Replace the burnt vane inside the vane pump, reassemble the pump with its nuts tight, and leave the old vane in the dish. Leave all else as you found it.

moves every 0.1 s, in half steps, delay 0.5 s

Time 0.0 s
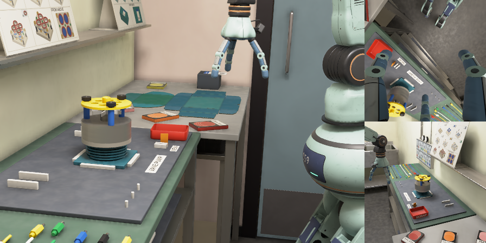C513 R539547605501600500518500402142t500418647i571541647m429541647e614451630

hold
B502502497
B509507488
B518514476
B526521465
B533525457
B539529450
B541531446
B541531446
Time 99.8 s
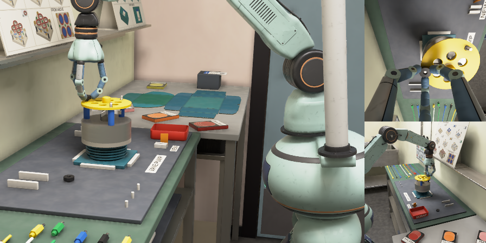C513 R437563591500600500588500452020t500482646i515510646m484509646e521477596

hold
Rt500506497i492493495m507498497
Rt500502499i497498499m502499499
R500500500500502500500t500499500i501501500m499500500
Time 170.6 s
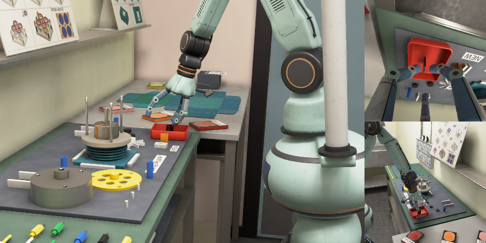C513 R494593649474597499458488410061t500481647i516510647m434538647e548461620

R493500465
R497500484
R501500496
hold
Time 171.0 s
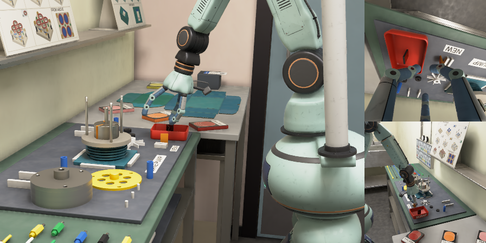C513 R492590633475597500458489410061t500481647i516510647m434538647e551458611

hold
hold
R499510496500496500500
R499522496500490500500
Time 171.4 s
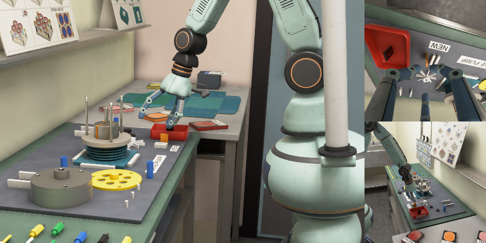C513 R491590627475597500458489410061t500481647i516510647m434538647e552457609

R499532498500488500500
R502536499500490500500
R502530499500494500500
R500522500
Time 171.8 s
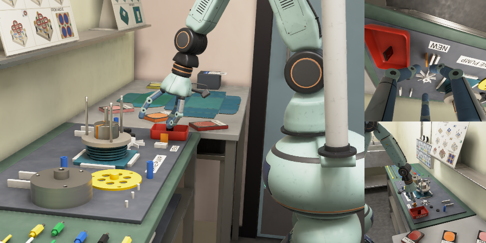C513 R491590627475597500458489410061t500481647i516510647m434538647e552457609

R500510500
hold
hold
hold
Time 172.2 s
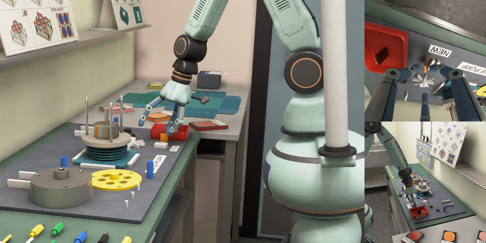C513 R491597626475597497466488407061t500481647i516510647m434538647e545461612

Rt500505501i496498500
hold
Rt500505501i496498500
Rt500507500i496498500
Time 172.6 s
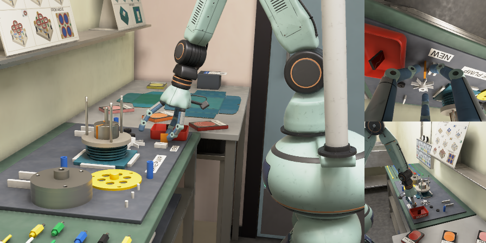C513 R491599626474597497466488407061t500481647i516510647m434538647e544462612

Rt500507499i496497500
Ri495497499
Ri495497499
Rt500502499i494496498
Rt500503499
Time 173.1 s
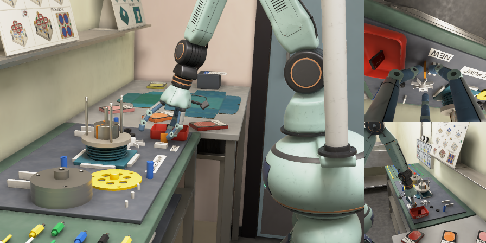C513 R491599626474597497466488407055t500485648i513508647m434538647e544462612

Rt500504498i494494497
Rt500505498i493493496
Rt500506497i493493495
R500498500i493492495
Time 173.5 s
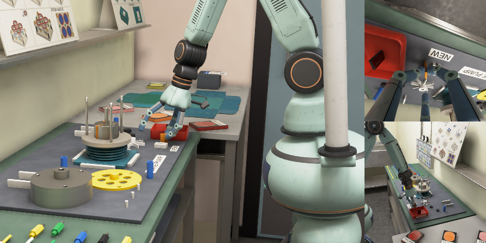C513 R491599626474597497466488407049t500491647i510506647m434538647e544462612

R500486500
R500472500
R500454500
R497440499
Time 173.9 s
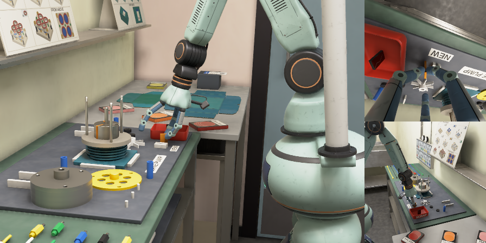C513 R491599626474597497466488407047t500491647i508505647m434538647e544462612

R497420499
R499404498498502501500
R496398495498506501500
R490402489500508500500
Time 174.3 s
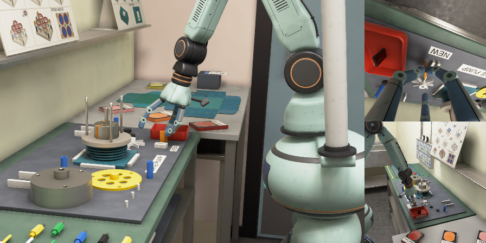C513 R491595626474597497466488407047t500491647i508505647m434538647e549459610

R483410480500508500500
R477422474500508500500
R471436463500506500500
R464450455498506501500
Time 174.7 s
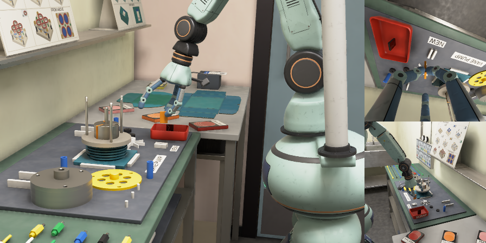C513 R491576625474597497465488407047t500491647i508505647m434538647e565453604

R457464445497508499500
R450478436497508499500
R443488428498506501500
R438494419499506503500
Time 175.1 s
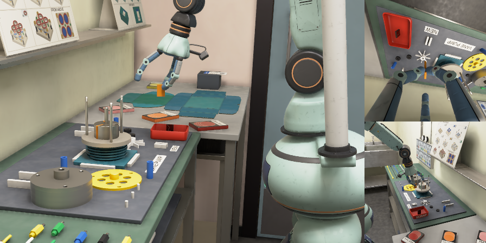C513 R488559622474597499460489409047t500491647i508505647m434538647e573451601

R435498418498508501500
R438502419498508501500
R450514436499506503500
R467528456
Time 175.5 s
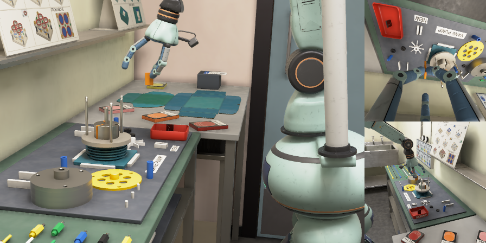C513 R477550608475597501454489412047t500491647i508505647m434538647e569452601

R485548480498502501500
R496566493
R500570500500500500500
R501560502
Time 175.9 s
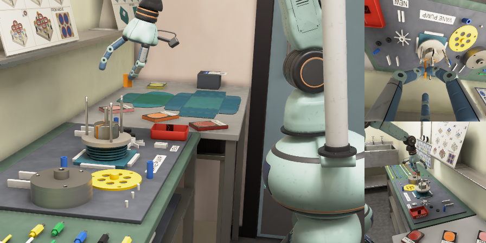C513 R463550591475597502449489415047t500491647i508505647m434538647e557455598

R501542502
R500526500
R502514499
hold
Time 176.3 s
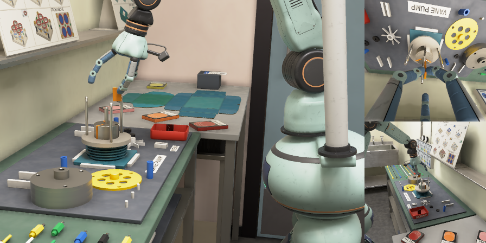C513 R460562587475597502448488416047t500491647i508505647m434538647e549458597

R500500500
hold
hold
hold
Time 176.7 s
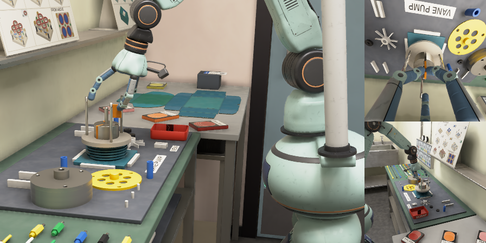C513 R460570587474597502448488416047t500491647i508505647m434538647e546459596

R503504501497512499500
R504506501495522497500
R502506499497516499500
R500502500
hold
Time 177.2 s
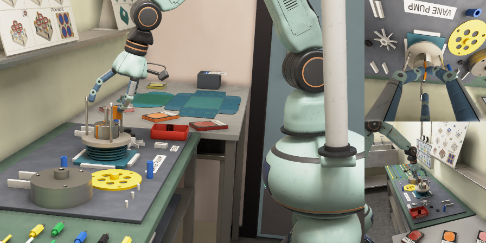C513 R460570587474597502448488416047t500491647i508505647m434538647e546459596

hold
hold
R502502499
R502506499
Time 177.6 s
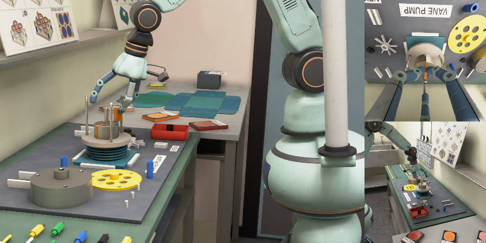C513 R461571587475597503439487422047t500491647i508505647m434538647e545460596

R502510499
R500512500
R500510500
R500510500
R500510500
R500510500
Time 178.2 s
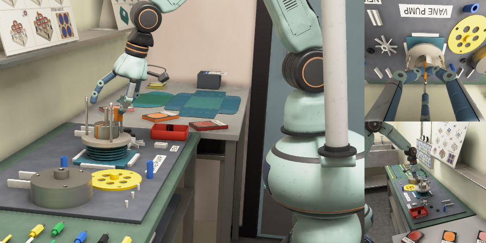C513 R461572587476597503439487422047t500491647i508505647m434538647e545460596

R500510500
R500512500
R500512500
R500510500
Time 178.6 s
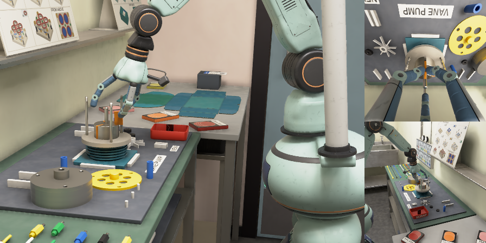C513 R461575587476597503439487422047t500491647i508505647m434538647e544460596

R500510500
R500512500
R500512500
R500510500
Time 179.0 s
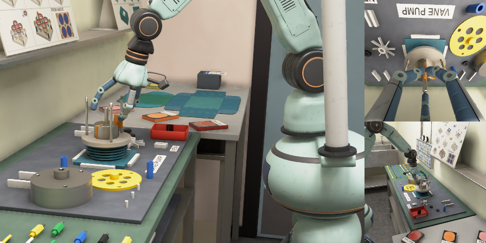C513 R461577587475597503439487422047t500491647i508505647m434538647e543461596

R500510500
R500510500
R498510501
R496510501
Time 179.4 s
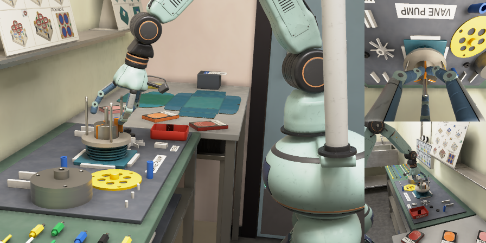C513 R461579587476597503439487422047t500491647i508505647m434538647e541462596

R496506501
hold
hold
Rt500495499i504502500m500500501
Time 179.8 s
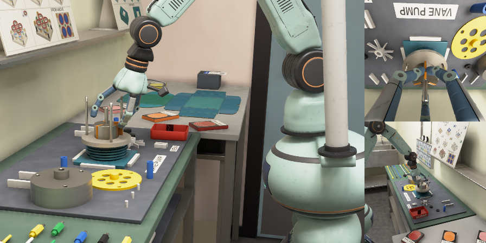C513 R461581587476597503439487422047t500491647i508505647m434538647e540463595

hold
Rt500492502i506504502
Rt500487504i509505503m498501500
Rt500487504i509505504
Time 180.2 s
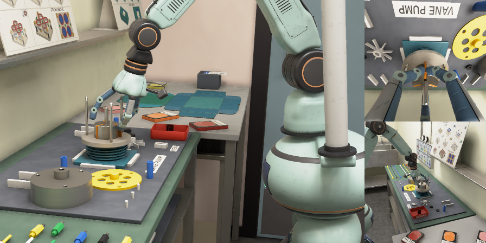C513 R460583587476597503439487422047t500491647i508505647m434538647e539463595

Rt500487503i509505503m497501500
Rt500487503i509505503m497501500
Rt500487502i510505502m498501499
Rt500486502i510505502
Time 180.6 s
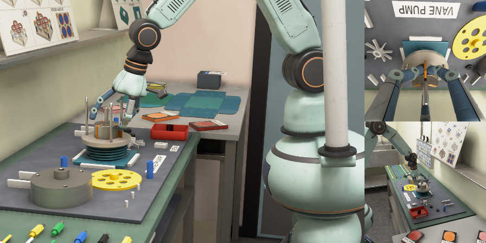C513 R460583587475597503439487422053t500486646i511507647m434539647e539463595

Rt500486501i510505502
Rt500486500i510506501
Rt500486499i510506500
R500498500t500499498i500500495m523487504
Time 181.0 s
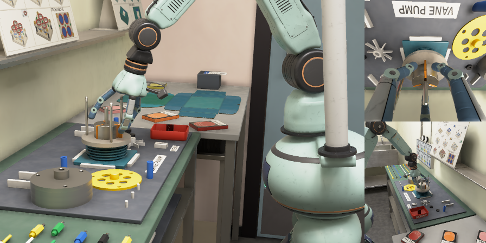C513 R460583587475597503439487422074t500470651i522513651m430540647e539463595

R500486500t500502494i507504493m528484500
R500470500t500492494i516509494m514492499
R500444500t500476496i528516497m491506498
R500424500t500472499i530518498m476514499
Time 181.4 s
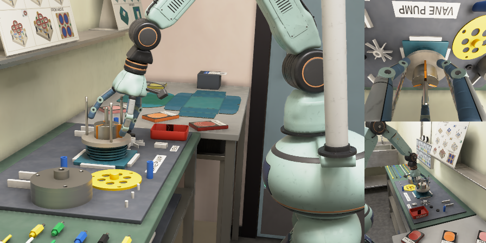C513 R460583587475597503439487422095t500453653i533519654m429540646e539463595

R500410500m481511499
R499408498t500492500
R496424495t500495499
R493444485499502498500
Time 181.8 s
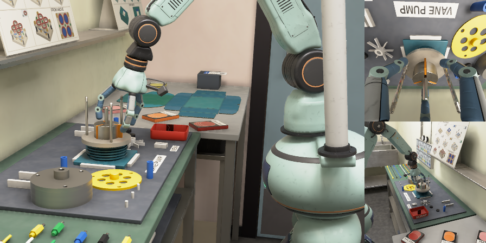C513 R460580587475597503439487422086t500449648i541523648m453527648e541462596

R485468461497508497500i501500500
R475486435497514497500t500499500
R466496414494524496500
R462500403492532494500
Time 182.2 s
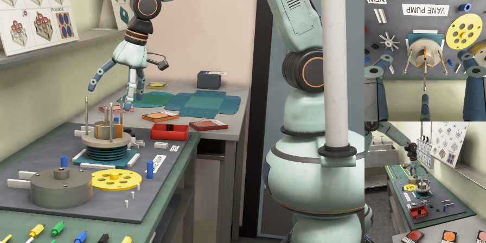C513 R460559587475597503439487422142t500421647i570541646m430541647e552457597

R461502399489534493500
R461504401491534492500
R461504401492534494500
R461506401492536494500
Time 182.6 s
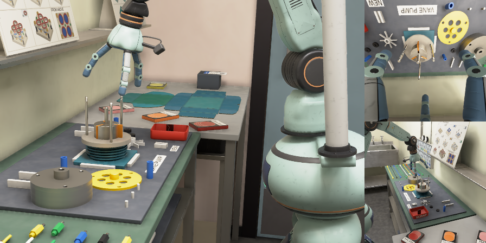C513 R458553579477597503434487426142t500418646i571541646m429541647e549458595

R464512409492536494500
R466520414494534494500
R471530425494534494500
R474538433494534494500
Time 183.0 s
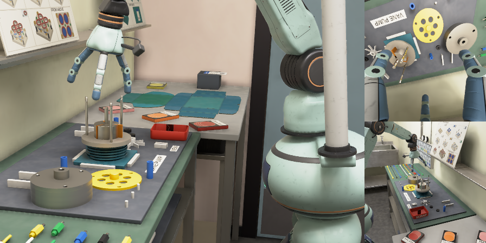C513 R448553555484599503415488448142t500418647i571541646m429541647e534468583

R478546444494534494500
R481556454496536493500
R486564464496536493500
R489572474496534493500
